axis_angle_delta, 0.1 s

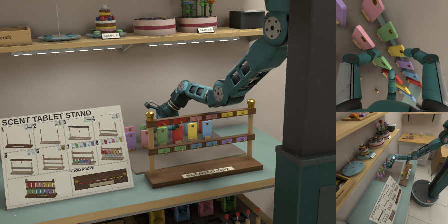R 726 170 101, 74 3 -67, 37 -85 38, 64, tips 0 -40 152, 35 20 153, -35 20 152. Base. Camera -935 697 667, 91 -31 -28, -33 -94 -3

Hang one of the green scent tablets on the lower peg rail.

position: 0.0 0.0 -1.3; rotation: -0.01 -1.00 0.01 1.6; gripper: 5.8; thumb: 0.0 0.3 0.0; index: -0.3 -0.2 0.0; middle: 0.3 -0.2 0.0
base: 0.0 0.0 0.0
